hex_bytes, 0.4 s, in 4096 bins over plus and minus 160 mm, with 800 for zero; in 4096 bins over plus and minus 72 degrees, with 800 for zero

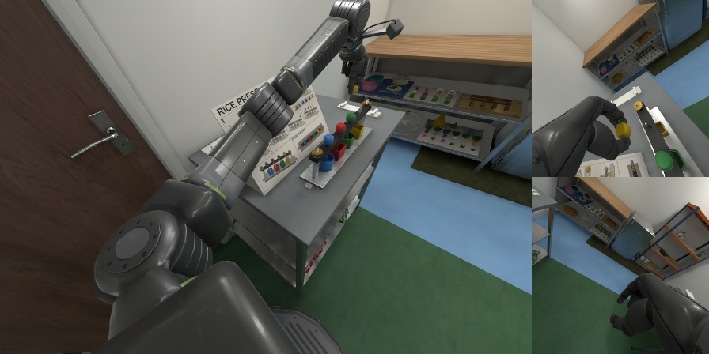R 544 146 -112, 0 100 0, 76 0 65, 12, tips 14 28 125, 15 66 126, 6 43 74, -10 41 66, -22 39 60. L 264 266 631, 1 100 0, -62 0 -78, 20, tips 15 -29 124, 24 -65 125, 6 -64 125, -10 -43 56, -22 -42 51. Base. Head 50 41. Camera 467, -9 72 68, 99 12 0

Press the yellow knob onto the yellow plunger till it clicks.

7FC7FF801800800800E1080080080080080080080080080080080080080080080097E76CA08825823861F43800800800800800800800800800800800800800800800800800800800800
